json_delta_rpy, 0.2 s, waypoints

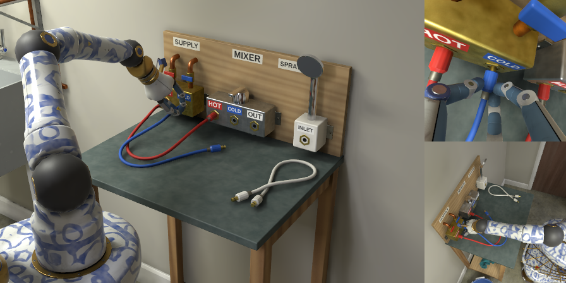R 661 257 68, 57 -16 -81, -10 -99 12, 8, tips 0 -26 145, 4 1 147, -5 1 147. Base. Camera -477 -827 763, 68 57 -46, 64 -77 -1

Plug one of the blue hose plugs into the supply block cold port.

{"arm": {"position": {"x": 12.9, "y": -0.6, "z": -0.9}, "rotation": {"roll": 0.1, "pitch": -0.2, "yaw": 0.0}, "grip": 0.31, "thumb": {"thumb_x": 0.0, "thumb_y": 33.6, "thumb_z": -19.8}, "index": {"index_x": -40.7, "index_y": -23.0, "index_z": -48.8}, "middle": {"middle_x": 41.0, "middle_y": -22.0, "middle_z": -47.9}}, "base": {"forward": 0.1, "left": 0.0, "turn_left": 0.0}}
